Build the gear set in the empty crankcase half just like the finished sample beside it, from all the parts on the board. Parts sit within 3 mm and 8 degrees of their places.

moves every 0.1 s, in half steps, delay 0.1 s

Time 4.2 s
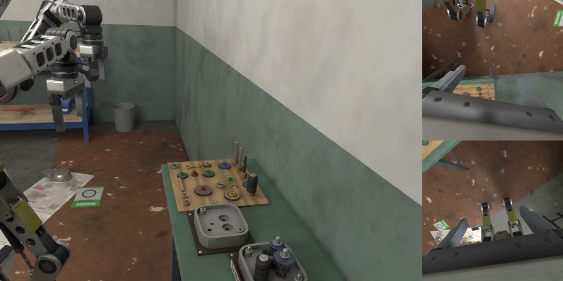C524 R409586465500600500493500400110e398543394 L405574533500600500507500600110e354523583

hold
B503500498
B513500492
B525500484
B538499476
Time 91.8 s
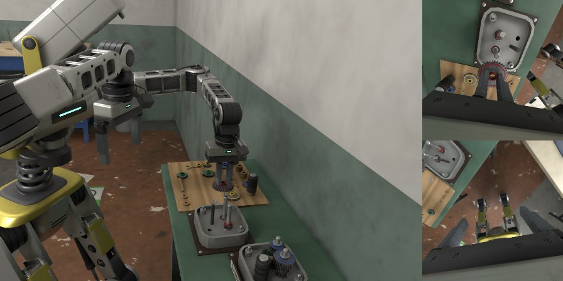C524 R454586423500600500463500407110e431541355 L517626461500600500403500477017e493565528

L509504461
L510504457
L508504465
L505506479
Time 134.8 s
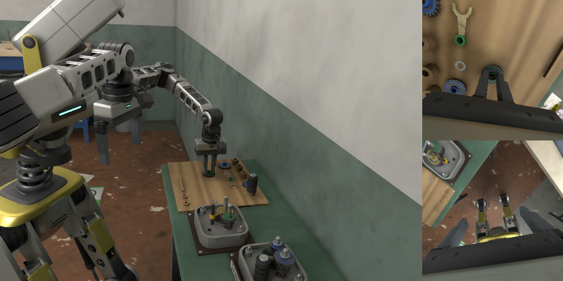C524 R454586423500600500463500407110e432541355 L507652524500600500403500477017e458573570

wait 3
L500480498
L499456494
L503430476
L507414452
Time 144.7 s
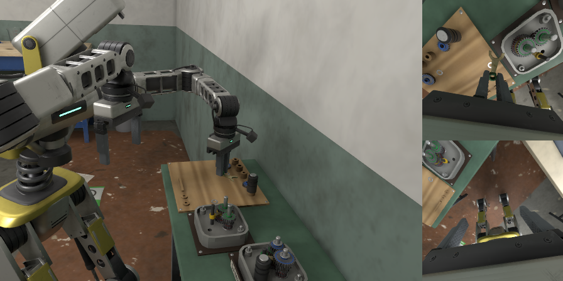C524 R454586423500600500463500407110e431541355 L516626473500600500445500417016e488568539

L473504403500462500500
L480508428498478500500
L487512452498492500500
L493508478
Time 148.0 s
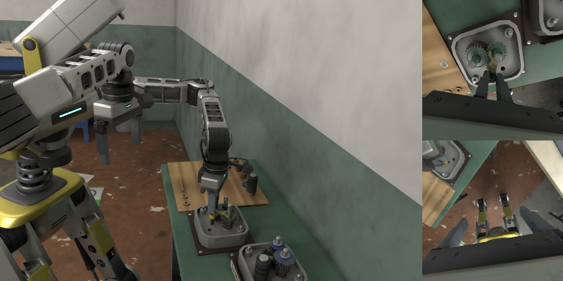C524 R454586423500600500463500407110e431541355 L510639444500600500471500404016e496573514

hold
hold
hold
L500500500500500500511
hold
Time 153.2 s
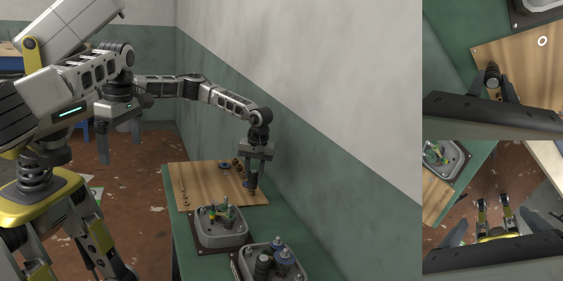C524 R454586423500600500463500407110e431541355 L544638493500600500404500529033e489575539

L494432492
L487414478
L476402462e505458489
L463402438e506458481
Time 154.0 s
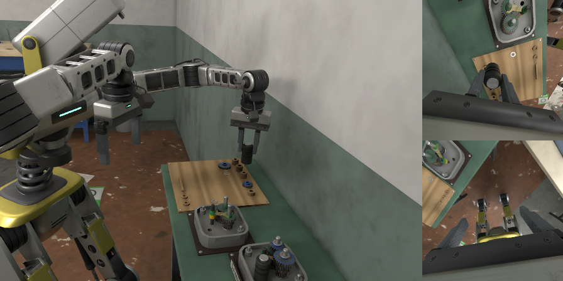C524 R454586423500600500463500407110e431541355 L535608478500600500404500529033e491562533

L433492392e516488440
L432516394
L435538399
L445564411
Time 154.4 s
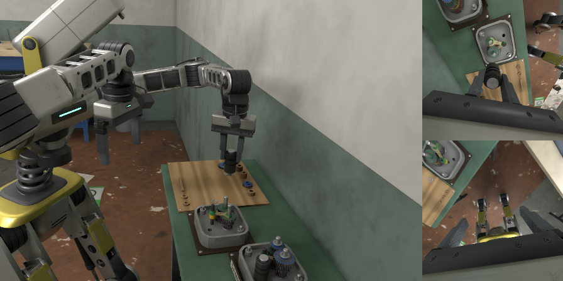C524 R454586423500600500463500407110e431541355 L519604453500600501404500529033e494559520

L453584428
L468598452
L482600471
L493584488
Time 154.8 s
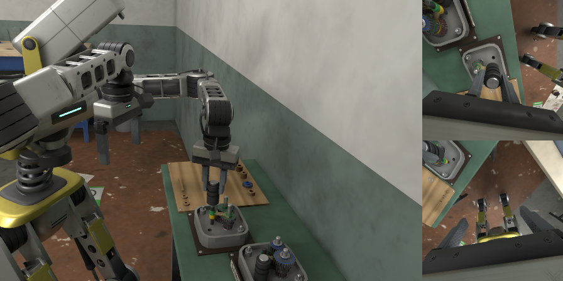C524 R454586422500600500463500407110e431541355 L509621437500600501404500529033e497567508

L497560497
L500530502
hold
hold
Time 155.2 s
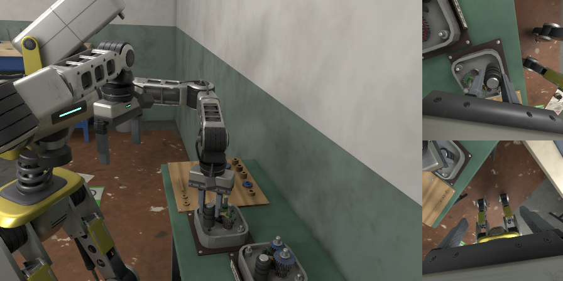C524 R454586423500600500463500407110e431541355 L508635436500600500404500529033e497573507

hold
L503500505
L506504510
L504508509
L501510504
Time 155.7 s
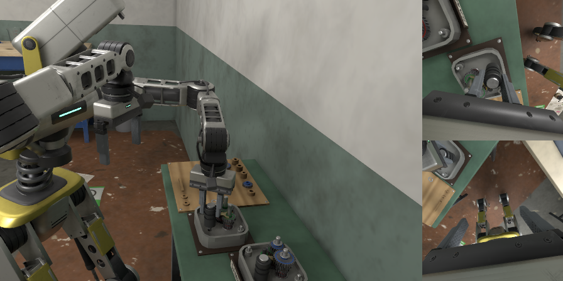C524 R454586423500600500463500407110e431541355 L508636437500600500404500529033e497574508

L500510502
L500510502
hold
hold
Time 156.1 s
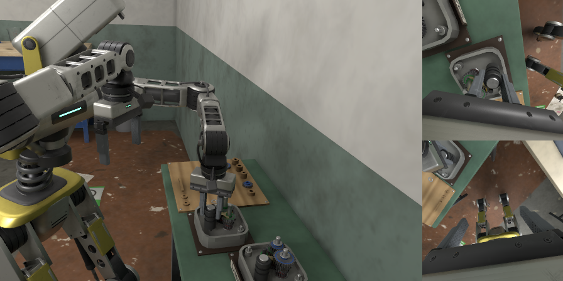C524 R454586423500600500463500407110e431541355 L509638437500600500404500529033e497575508

L500498500
hold
L500500500
L500504500
L500510500
L500510500
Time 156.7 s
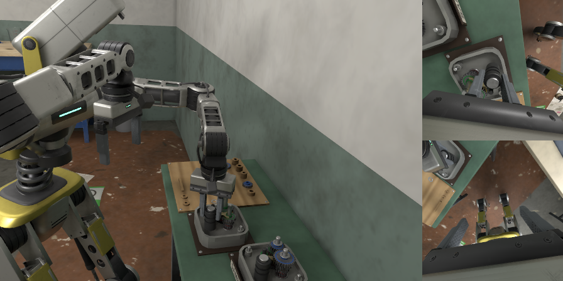C524 R454586423500600500463500407110e431541355 L509639437500600500404500529033e497575508

L500508500
hold
hold
hold
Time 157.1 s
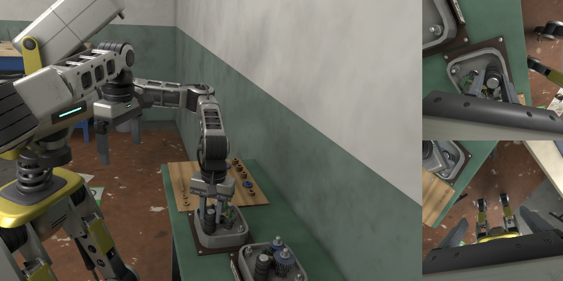C524 R454586423500600500463500407110e431541355 L509641437500600500404500529033e497576508

L500500500500500500510
L500500500500500500508
hold
hold
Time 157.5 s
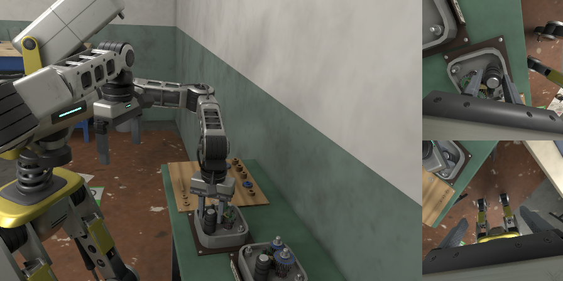C524 R454586423500600500463500407110e431541355 L509641437500600500404500529041e497576508

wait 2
L500476500
L501450504
L503428530
L507422559
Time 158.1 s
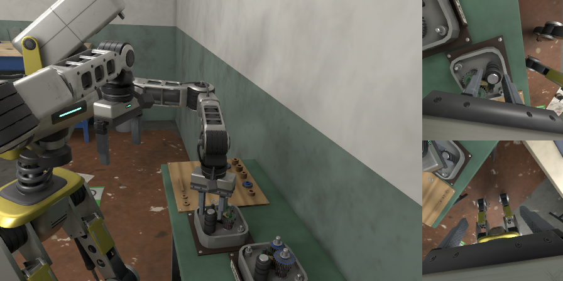C524 R454586423500600500463500407110e431541355 L509636438500600500404500529041e497574509

L514432591e486464587
L516452615e476476603
L518476627e463486615
L517496631
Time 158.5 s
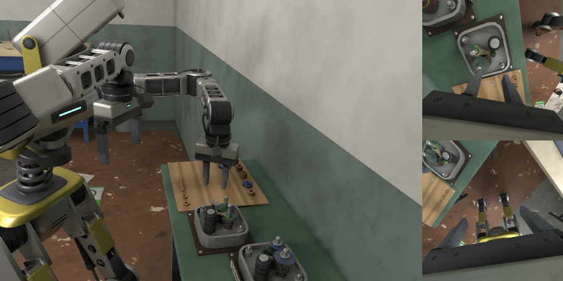C524 R454586423500600500463500407110e431541355 L511622455500600500404500529041e494567526

L519510632
L519518632500500500487
L517528629
L518534627
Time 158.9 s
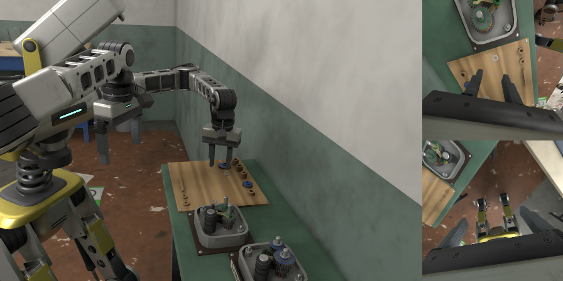C524 R454586423500600500463500407110e431542355 L515623483500600499404501529041e483569548

L518538627e438508564
L518544625e440504554
L519550623
L517556621
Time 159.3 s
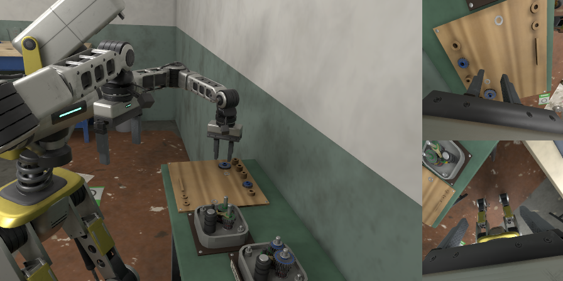C524 R454586423500600500463500407110e431541355 L519631511500600499404500529028e469571563

L515556612
L514554600
L511546575
L507538549
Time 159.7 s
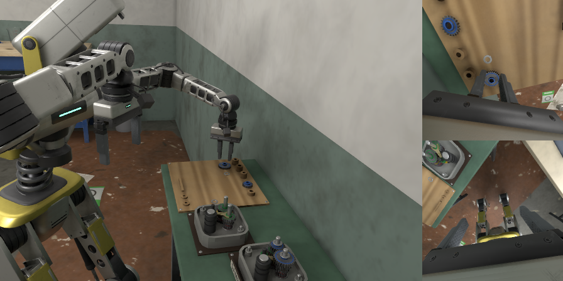C524 R454586423500600500463500407110e431541355 L522642532500600499404500529028e460573569

L503522523
hold
hold
hold
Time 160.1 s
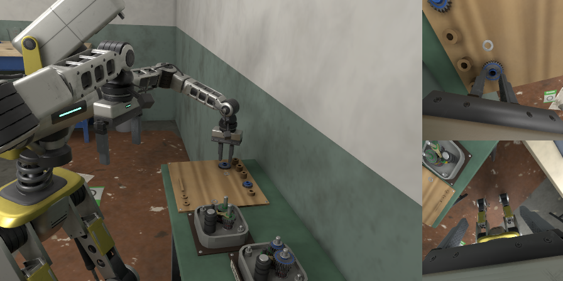C524 R454586423500600500463500407110e431541355 L523648541500600500404500529028e459573569

hold
hold
L500500498
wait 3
L500508500
L500518500
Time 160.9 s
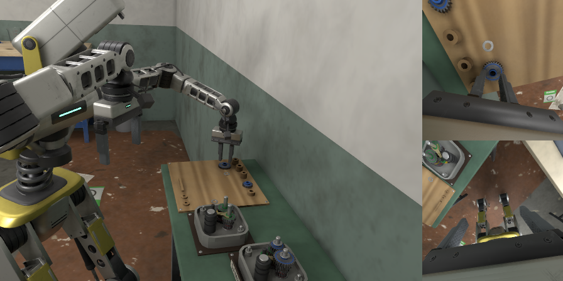C524 R454586423500600500463500407110e431541355 L523648541500600500404500529028e459573569

L500522500
L500518500
hold
hold
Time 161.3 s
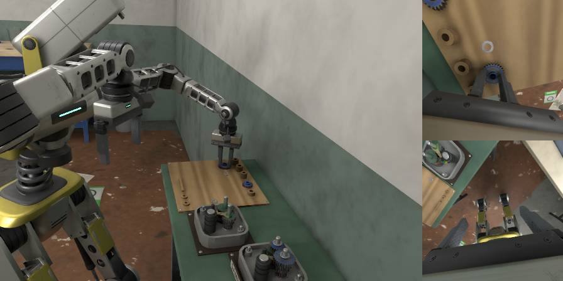C524 R454586423500600500463500407110e431541355 L523652541500600500404500529028e460574569

hold
L500500498500500500472
hold
hold
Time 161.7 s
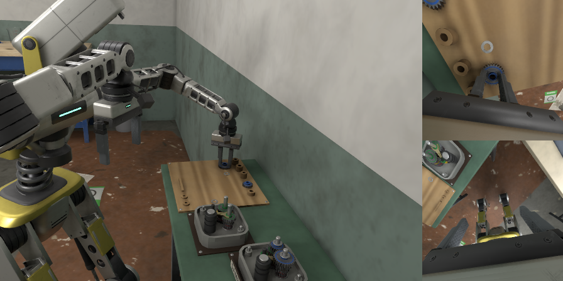C524 R454586423500600500463500407110e431541355 L523653541500600500404500529017e460574569

hold
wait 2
L500480500
L501454496
L500424484500494500500
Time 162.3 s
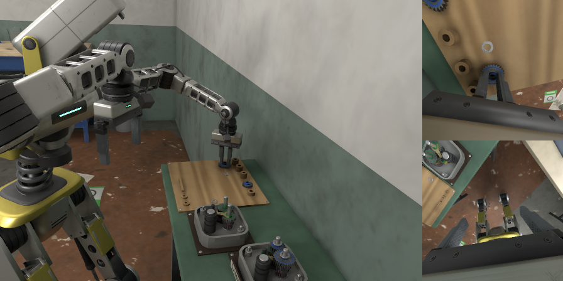C524 R454586423500600500463500407110e431541355 L523650541500600500404500529018e460574569

L498406463500488500500
L499404434500484500500
L497414405500482500500
L497436382501480502500e553486465
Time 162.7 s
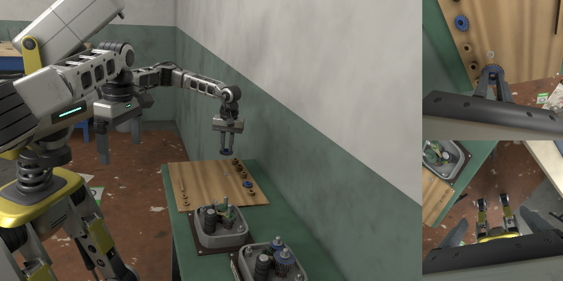C524 R454586423500600500463500407110e431541355 L523631530501600500402501520018e460572569

Re499496498 L495456372500476502500e564484453
L496472366500474500500e569488442
L494484365500474500500e569492434
L495492363500474500500e569490424
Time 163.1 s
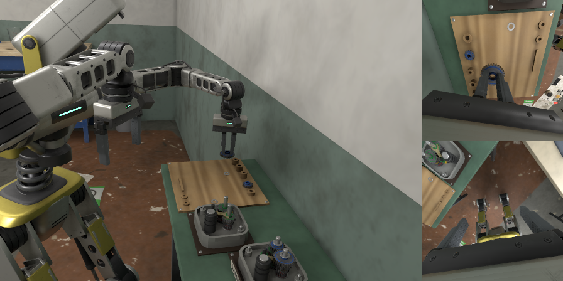C524 R454586423500600500463500407110e431541355 L522622503500600500400500503018e473569560

L495500363498474500500e568490411
L497504362498478500500
L497508364498480500500
L495512370500482500500
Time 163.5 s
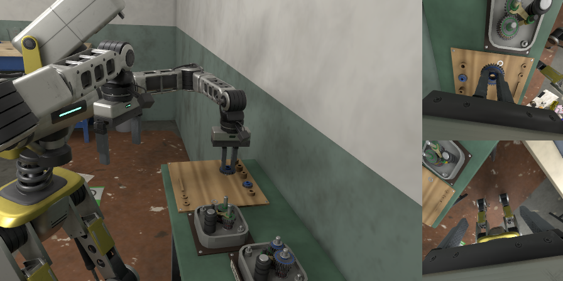C524 R454586423500600500463500407110e431541355 L521622477500600500401500487018e487568541

L495514382500486500500
L497514409498492500500
L498514440
L499510471
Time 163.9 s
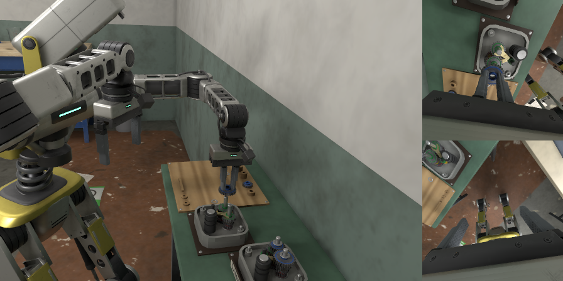C524 R454586422500600500463500407110e431541355 L520625453500600500403500477018e495569520

L500504490
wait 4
L500498502
hold
L500498502
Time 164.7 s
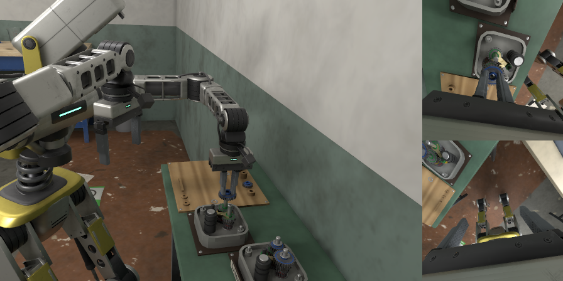C524 R454586423500600500463500407110e431541355 L520626449500600500403500477018e496570517

hold
hold
hold
L504502484
L507504469
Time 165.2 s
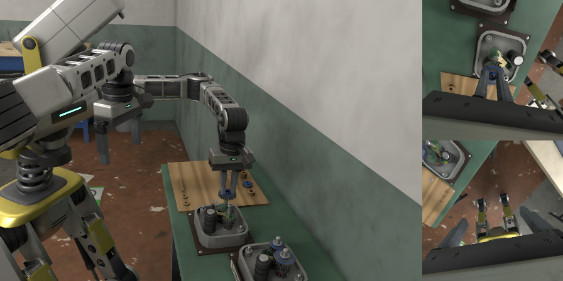C524 R454586423500600500463500407110e431541355 L520626449500600500403500477018e496570517

L509504463
L507504471
L504506482
L502508490
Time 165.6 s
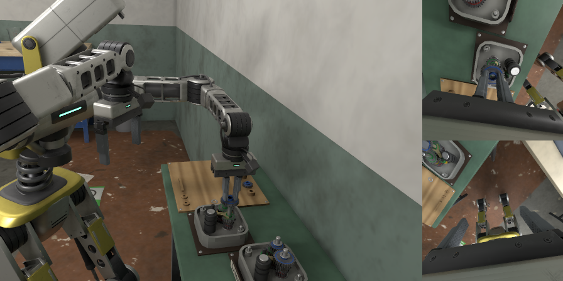C524 R454586423500600500463500407110e431541355 L521627442500600500403500477018e497570511

L501510496
L500512500
L500510500
L500504500
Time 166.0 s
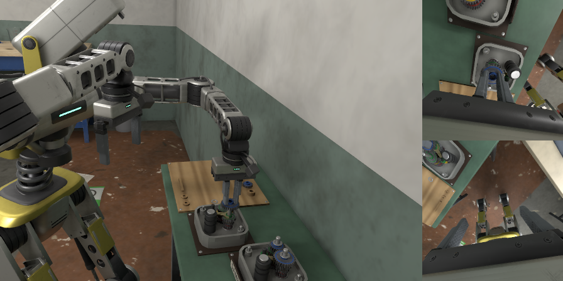C524 R454586423500600500463500407110e431541355 L522630441500600500403500477018e497571509

hold
hold
L500506500
L500516500
L500526500
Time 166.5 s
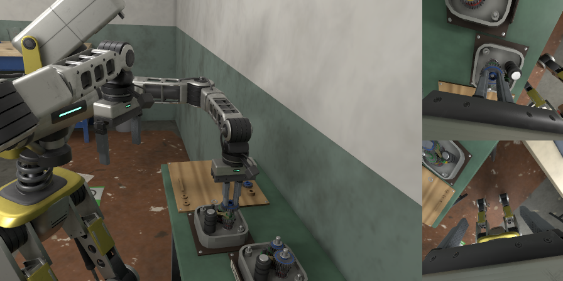C524 R454586423500600500463500407110e431541355 L522631441500600499403500477018e497572509

L500528500
L500522500
L500514500
hold
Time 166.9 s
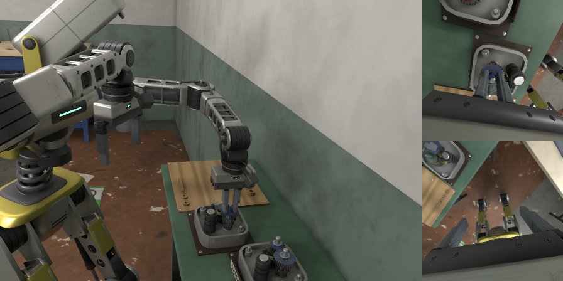C524 R454586423500600500463500407110e431541355 L522636441500600500403500477018e497574509

hold
hold
L500500500500500500510
hold
hold
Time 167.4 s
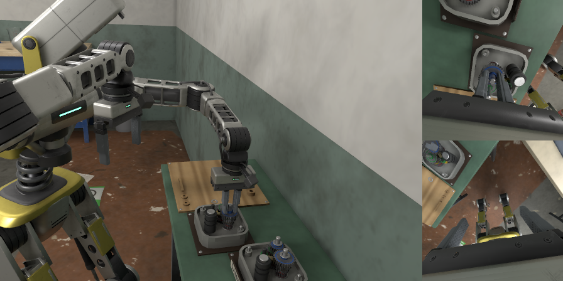C524 R454586423500600500463500407110e431541355 L522637441500600500403500477023e497575509

hold
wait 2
L500476500
L501448502
L505416515
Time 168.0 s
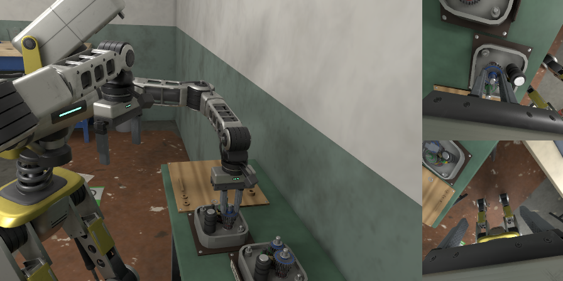C524 R454586423500600500463500407110e431541355 L522635441500600500403500477028e497574509

L510406535
L523422571
L534456602e486478577
L538498620e480494588
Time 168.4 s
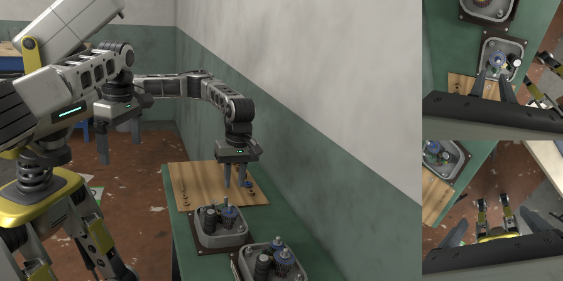C524 R454586422500600500463500407110e431541355 L523619446500600499403500477028e496566516

L537530622
L536552619
L537562615
L536572611
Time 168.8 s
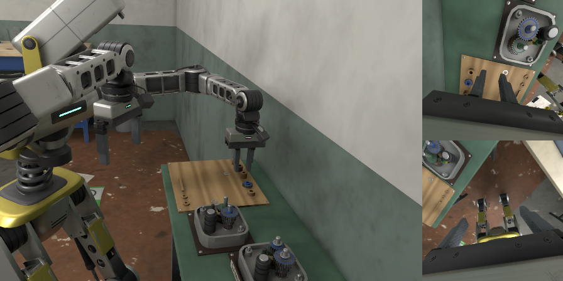C524 R454586423500600500463500407110e431541355 L532622475500600499403500477028e491568534

L533578606
L531580597
L527576586
L520564564
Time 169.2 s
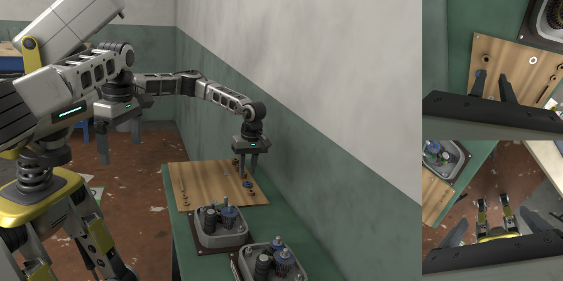C524 R454586423500600500463500407110e431541355 L539638497499600499403499477028e485574544

L513548542
L508526520
hold
hold
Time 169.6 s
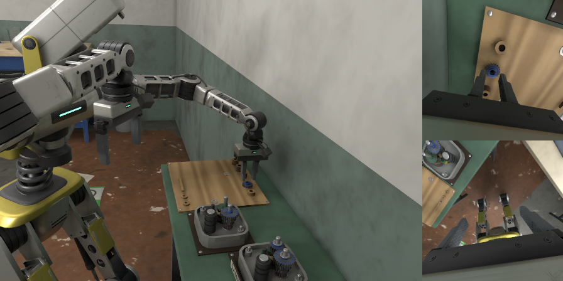C524 R454586423500600500463500407110e431541355 L542648507500600499403499477028e484578546

hold
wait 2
L500500498
hold
L500500498
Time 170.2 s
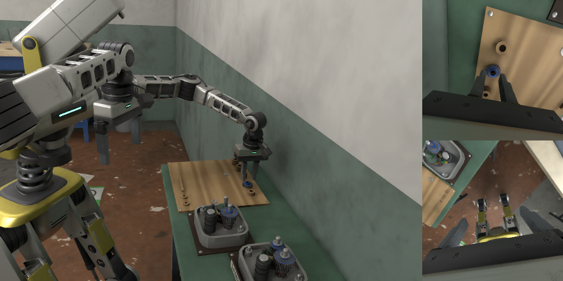C524 R454586423500600500463500407110e431541355 L543648507500600500403500477028e484578546

hold
hold
L500510500
L498518500
L498522500
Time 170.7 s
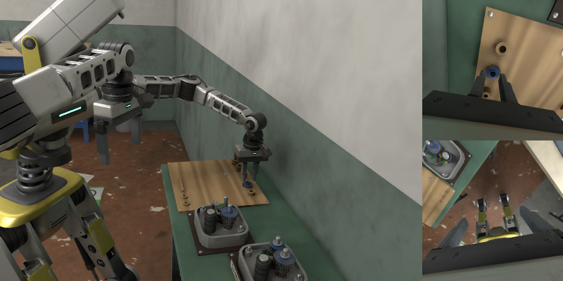C524 R454586423500600500463500407110e431541355 L543650507500600500403500477028e484578546

L500516500
L502510500
hold
hold
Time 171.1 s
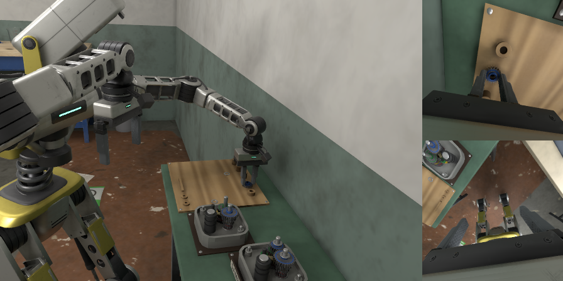C524 R454586423500600500463500407110e431541355 L543653507500600500403500477028e484579545

L498500500500500500472
hold
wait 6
L501500502
hold
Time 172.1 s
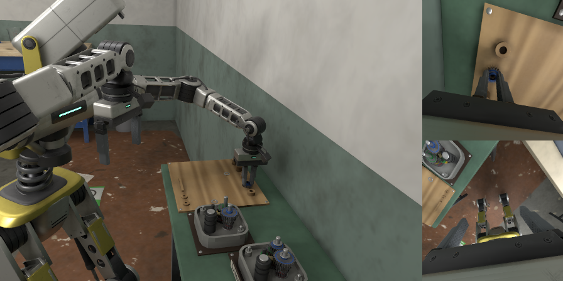C524 R454586423500600500463500407110e431541355 L542653507500600500403500477017e484579546

hold
hold
L498482500
L499462498
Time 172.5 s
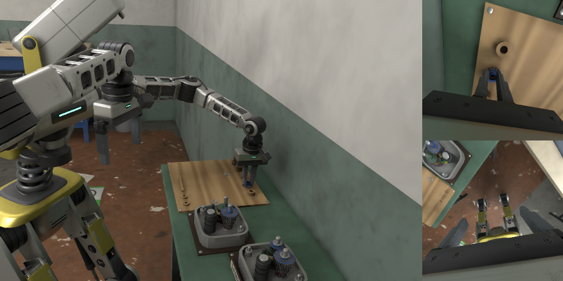C524 R454586423500600500463500407110e431541355 L543653507500600500403500477017e484579546

L495436487
L486420472e499468506
L473416449e505466497
L462422425e511470488
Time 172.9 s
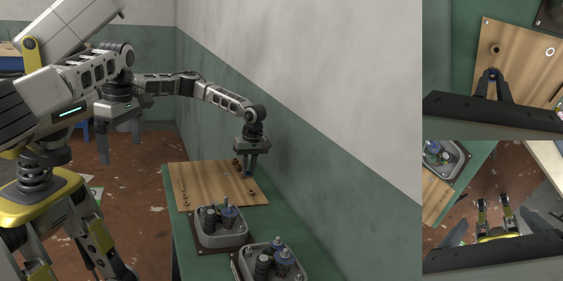C524 R454586423500600500463500407110e431541355 L540638503500600500403500477017e484575547

L454436407
L450454398
L447470393
L445482391
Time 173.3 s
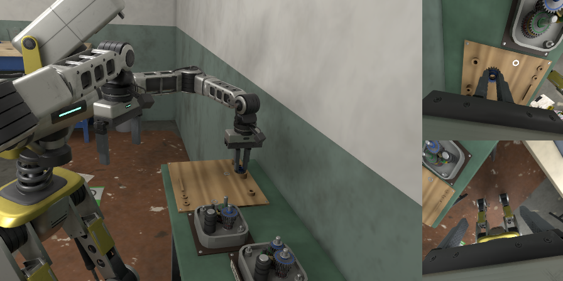C524 R454586423500600500463500407110e431541355 L530626483500600500403500477017e487570542

L448492396500500500500
L454502407
L464510432
L475512455e512500468
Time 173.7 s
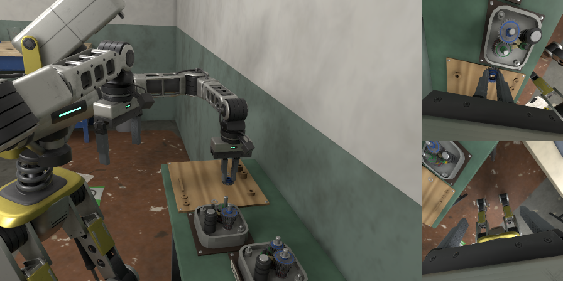C524 R454586422500600500463500407110e431541355 L520625462500600500403500477017e492569530

Re500502500 L489508477e506496485
hold
L500502500
hold
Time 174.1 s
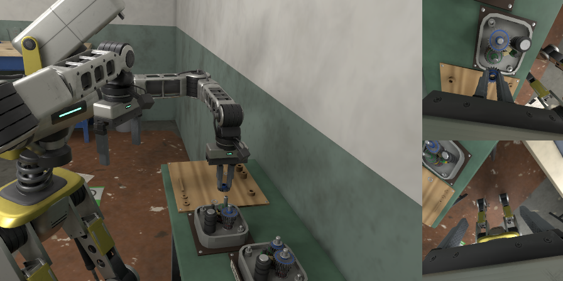C524 R454586422500600500463500407110e431541355 L518627458500600500403500477017e494569526

L500500500
L503502486
L506504473
L507504469
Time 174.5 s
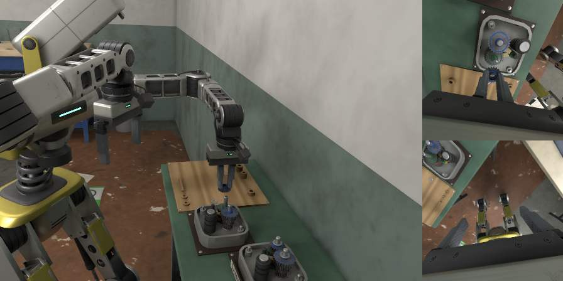C524 R454586423500600500463500407110e431541355 L518627456500600500403500477017e494569525

L508506475
L506506485
L502508492
L501510496
